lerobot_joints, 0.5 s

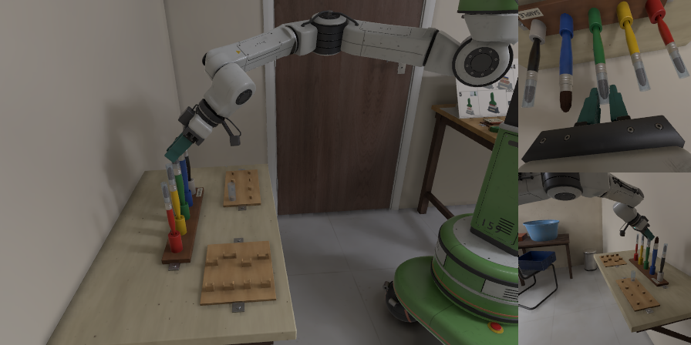R joints 58 100 -104 71 -111 44 -129, 1016 -279 206, 67 -28 -68, 38 92 -1, 20. Torso joints 389. Camera 1158 489 526, -39 -80 -46, -89 46 -4
{"j1.pos": 57.9, "j2.pos": 100.1, "j3.pos": -104.3, "j4.pos": 71.4, "j5.pos": -111.4, "j6.pos": 44.2, "j7.pos": -128.9, "grip.pos": 22, "t1.pos": 388.7}

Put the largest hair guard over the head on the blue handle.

{"j1.pos": 57.9, "j2.pos": 100.0, "j3.pos": -104.4, "j4.pos": 71.3, "j5.pos": -111.3, "j6.pos": 44.2, "j7.pos": -129.0, "grip.pos": 34, "t1.pos": 388.7}
